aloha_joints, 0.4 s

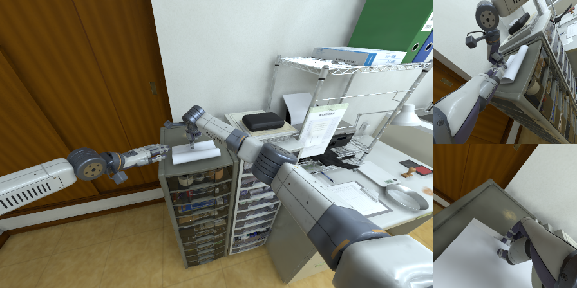R joints 76 8 -65 49 42 -68 39, 772 -69 1066, 0 0 -100, 100 -1 0, 6, tips 14 32 125, 15 62 126, 6 43 75, -10 41 66, -22 39 59. L joints 87 48 -97 98 82 -26 5, 623 105 1080, 22 -23 -95, -63 71 -32, 30, tips 55 -104 75, 27 -144 96, 4 -153 102, -18 -145 97, -40 -124 84. Torso joints 796. Base. Head -15 36. Camera 131 -22 1523, 78 -21 -58, -26 -97 0
[1.521, 0.837, -1.698, 1.711, 1.429, -0.447, 0.093, 0.31, 0.055, -0.104, 0.075, 0.027, -0.144, 0.096, 0.004, -0.153, 0.102, -0.018, -0.145, 0.097, -0.040, -0.124, 0.084, 1.331, 0.143, -1.128, 0.856, 0.728, -1.191, 0.685, 0.06, 0.014, 0.032, 0.125, 0.015, 0.062, 0.126, 0.006, 0.043, 0.075, -0.010, 0.041, 0.066, -0.022, 0.039, 0.059, 0.796, 0.000, 0.000, 0.000, -0.262, 0.627]

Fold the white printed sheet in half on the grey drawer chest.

[1.370, 0.638, -1.540, 1.820, 0.628, -0.772, 0.951, 0.31, 0.056, -0.104, 0.075, 0.027, -0.144, 0.097, 0.004, -0.153, 0.102, -0.018, -0.145, 0.097, -0.041, -0.125, 0.083, 1.327, 0.135, -1.131, 0.834, 0.728, -1.179, 0.679, 0.07, 0.017, 0.032, 0.125, 0.015, 0.062, 0.126, 0.006, 0.043, 0.075, -0.010, 0.041, 0.066, -0.021, 0.039, 0.059, 0.795, 0.000, 0.000, 0.000, -0.265, 0.626]
